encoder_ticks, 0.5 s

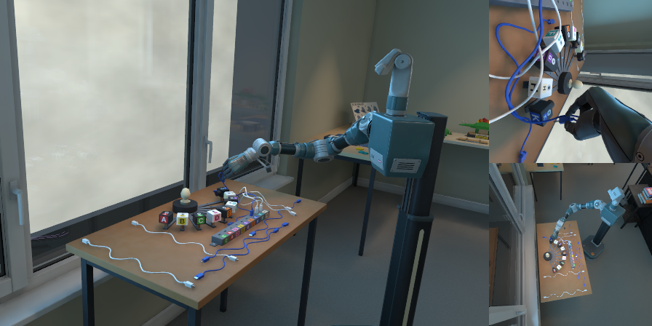R joints 33 50 -32 87 50 -41 -54, 674 -331 123, 59 -42 -69, 55 84 -4, 0, tips 11 37 124, 17 57 126, 7 45 63, -10 43 56, -22 42 51. Torso joints 731. Base. Camera 745 1562 714, -8 -96 -26, -100 6 7
2428,2619,1687,3039,2618,1578,1439,0,11,37,124,17,57,126,7,45,63,-10,43,56,-22,42,51,731,0,0,2048

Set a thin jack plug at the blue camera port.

2417,2612,1687,3037,2597,1593,1447,0,16,48,121,18,45,122,7,45,63,-10,43,56,-21,42,51,731,0,0,2048
